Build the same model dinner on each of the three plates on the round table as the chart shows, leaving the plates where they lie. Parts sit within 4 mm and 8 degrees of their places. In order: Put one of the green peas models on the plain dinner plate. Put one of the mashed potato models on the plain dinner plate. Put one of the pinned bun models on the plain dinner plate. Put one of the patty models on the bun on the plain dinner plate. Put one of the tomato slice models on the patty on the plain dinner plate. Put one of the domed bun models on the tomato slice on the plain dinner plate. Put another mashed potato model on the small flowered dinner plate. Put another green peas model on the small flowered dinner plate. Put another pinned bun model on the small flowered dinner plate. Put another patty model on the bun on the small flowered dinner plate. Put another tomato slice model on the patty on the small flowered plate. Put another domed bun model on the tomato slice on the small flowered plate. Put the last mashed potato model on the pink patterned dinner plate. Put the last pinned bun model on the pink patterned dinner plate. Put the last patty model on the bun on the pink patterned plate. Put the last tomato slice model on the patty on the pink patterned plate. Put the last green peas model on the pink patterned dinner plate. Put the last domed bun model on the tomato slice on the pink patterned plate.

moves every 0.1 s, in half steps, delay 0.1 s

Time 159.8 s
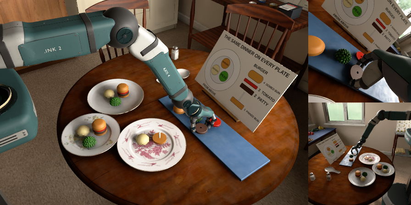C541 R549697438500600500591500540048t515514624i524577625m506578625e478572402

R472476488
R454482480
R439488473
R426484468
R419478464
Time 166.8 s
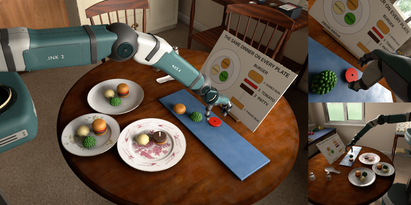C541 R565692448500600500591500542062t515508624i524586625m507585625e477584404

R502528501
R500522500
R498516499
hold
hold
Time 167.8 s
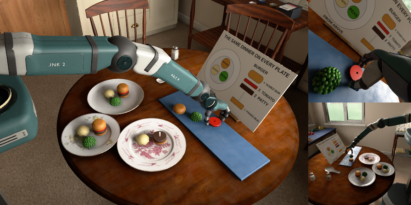C541 R565698448500600500591500542056t515511624i524582625m507582625e477592403

Rt500504500i500495500m500495500
Rt500504500i500495500m500495500
Rt500499500i500495500m500501500
Rt500501500i500499500m500499500
Rt500507499i499498499m500497499
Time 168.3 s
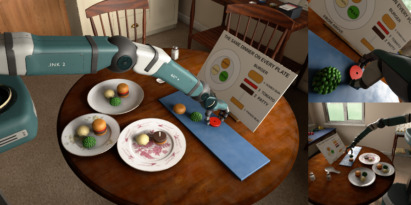C541 R565698448500600500591500542048t515513625i524576626m506578626e477592403

Rt501513498i499496499m500493498
Rt501516498i499493499m500492498
hold
Rt500515498i499492499m500492498
hold
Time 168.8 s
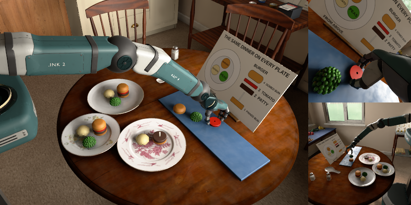C541 R565698448500600500591500542046t516515624i524576625m507577625e477592403

Ri499493499
hold
hold
R498486499
R495472497
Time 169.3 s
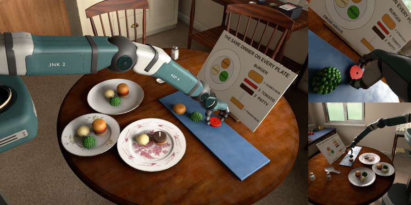C541 R565698448500600500591500542046t515515624i524576625m507577625e477592403

R483470490
R467478481
R446486470
R428490460499502502500
R416486453
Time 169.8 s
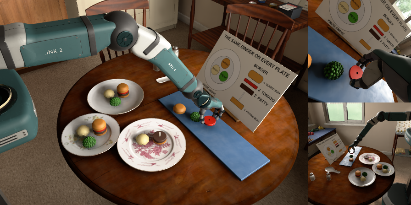C541 R555692443501600500591499542046t515515624i524576625m507577625e478576404

R408480451
R405480453
R404484455
R406484454
R410484456
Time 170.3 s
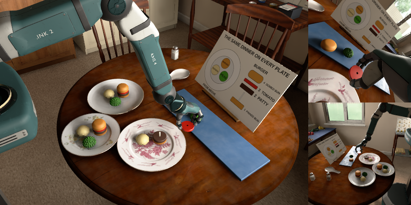C541 R531687431501600500591499541046t515515624i524576625m507577625e475555402

R420488462
R432492469
R449496479
R466500487
R482502494
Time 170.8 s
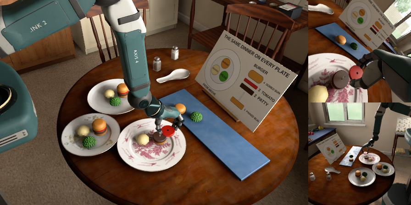C541 R512685422500600500591500541046t515515624i524576625m507577625e473546400

hold
hold
hold
R492500505
R485502510500498500500
R481504512500496500500
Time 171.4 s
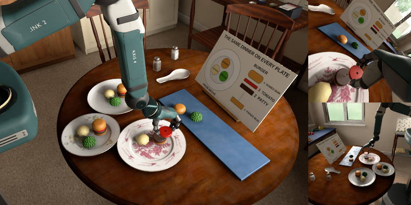C541 R511685422500600500591500542046t515515624i524576625m507577625e472545401

R481506512500496500500
R484508511500496500500
R485510510500496500500
R490514506
R496516502
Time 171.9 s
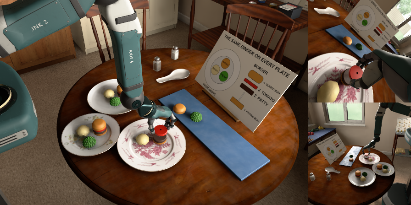C541 R506687425500600500589500545046t515515624i524576625m507577625e471547403

R501510503
hold
R500500500t502515498m499492499
hold
R500502500
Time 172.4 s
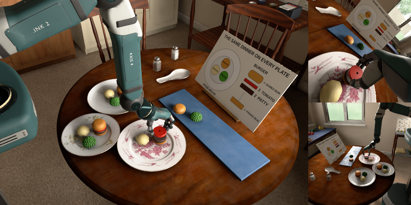C541 R506689426500600500589500545046t515515624i524576625m506577625e472549404

R500510500
R500518500
R501520498
R501516498t500511499i500495500m500494499
R500508500t500504500i500498500m500498500
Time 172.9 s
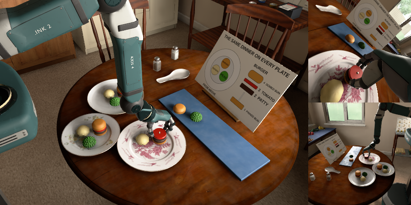C541 R506692425500600500589500545046t516515624i524576625m506576626e473552405

R500502500t500499500i500501500m500501500
Rt500497500i500503500m500503500
Rt500495500i500505500m500505500
Ri500506500m500506500
Rt499498500
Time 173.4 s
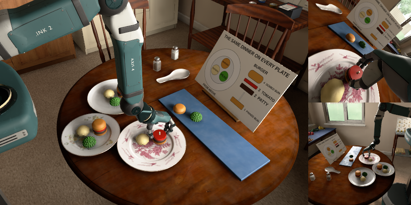C541 R506693425500600500589500545052t516512624i524579626m506580626e473553405

Rt499500500m501502500
hold
Rt500501500
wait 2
R500486500
R501470503
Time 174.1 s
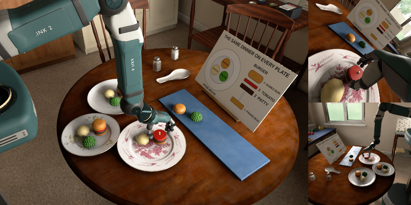C541 R506693425500600500589500545058t515510624i524583625m507584626e473553405

R506460510500498500500
R514462520t500498500i500503500m500502500
R530472536500496500500
R546484552500494500500t500498500i500502500
R564498561500494500500
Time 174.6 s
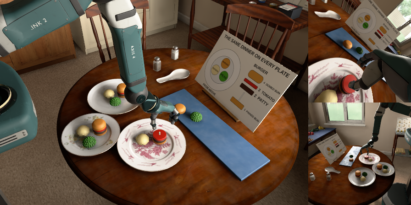C541 R510684431500600500588500547061t515509624i524585625m507585626e470546405

R578508565500496500500
R581512567500496500500
R578512565
R569514557501498498500
R556516547501498498500
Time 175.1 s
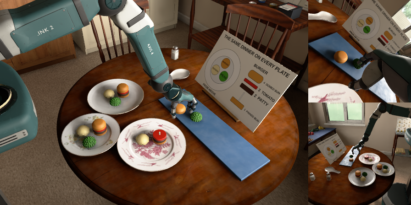C541 R531687449499600500586501551062t515509624i524585625m507585626e471555409

R540516535
R526512522
R512506512
R502502504
hold
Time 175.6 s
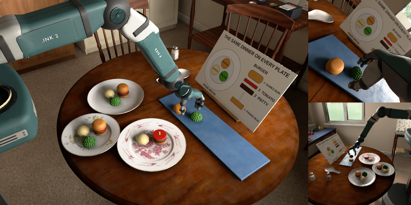C541 R539690456500600500586500551062t515509624i524585625m507585626e473565411

hold
R514496499
R529494498500502500500
R533498496500504500500
R528504496
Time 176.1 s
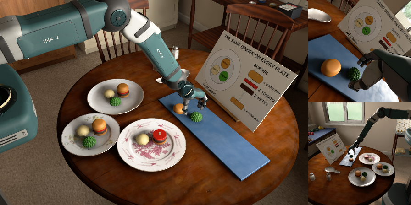C541 R543689455500600500586500550062t515509624i524585625m507585626e473566411

R516504496
hold
hold
R500500500
R500502500
R500512500
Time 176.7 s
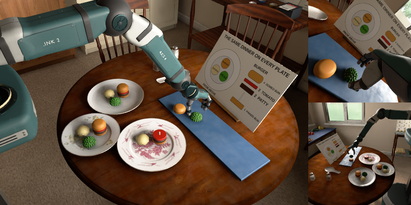C541 R545690455500600500587500550062t515509624i524585625m507585626e474569410

R499522502
R499530502
R500532500
R500526500
R500518500
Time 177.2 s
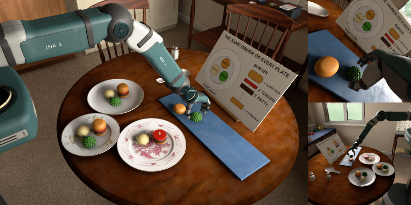C541 R545696455500600500587500550062t515509624i524585625m507585626e474574410

R500510500
hold
hold
Rt500505500i500495500m500495500
hold
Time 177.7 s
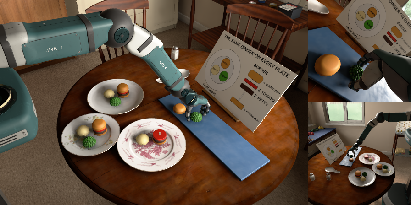C541 R546698455500600500587500550062t515509624i524585625m507585626e474577410

Ri500495500m500494500
Rt500504500i500495500m500494500
Rt500504500i500495500m500494500
Rt500499500i500495500m500499500
Rt500502500i500499500m500498499
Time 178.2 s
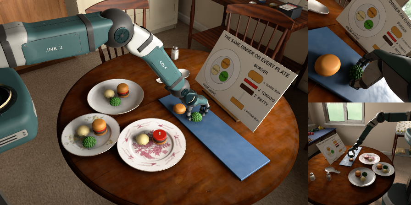C541 R546698455500600500587500550050t515513625i524578626m507578626e474577410

Rt500508499i499498499m500496498
Rt501515498i499496499m499493498
Rt501516498i499494499
Rt501516498i500493499m500492498
Ri500492499
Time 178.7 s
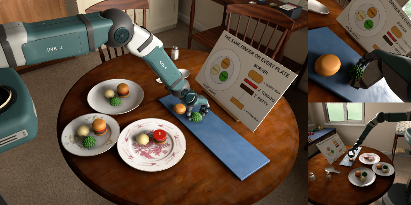C541 R546698455500600500587500550048t516515624i524577625m506577625e474577410

Rt500515498
hold
hold
R498486499
R498474496
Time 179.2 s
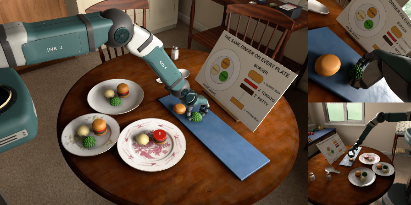C541 R545698455500600500587500550047t515515624i525577625m507577625e474577410

R488470486500502500500
R475476471
R460480453500504500500
R449484440500504500500
R441482430500506500500
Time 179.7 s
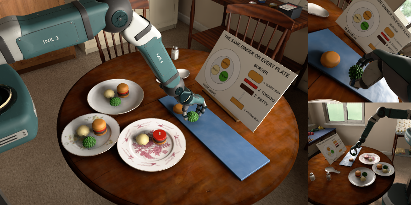C541 R539691447500600500588500548047t515515624i525577625m507577625e474565408

R438478424499508502500
R437476421499508502500
R437480421499508502500
R436484420499510502500
R434488424499510502500
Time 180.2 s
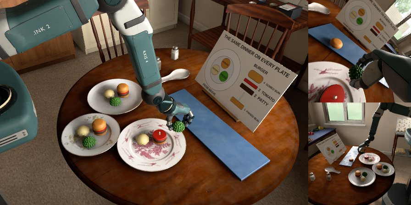C541 R522686427500600500591500541047t515515624i525577625m507577625e474550402

R430496431499508502500
R426504440500506500500
R431514455
R442520468
R457520482499500502500
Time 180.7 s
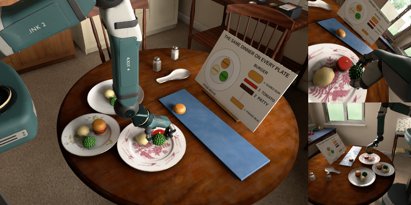C541 R503686411501600500593499536047t515515624i525577625m507577625e474545396

R473516491
R487510495
hold
R500500500
hold
R500502500t502515498i498493499m500492499
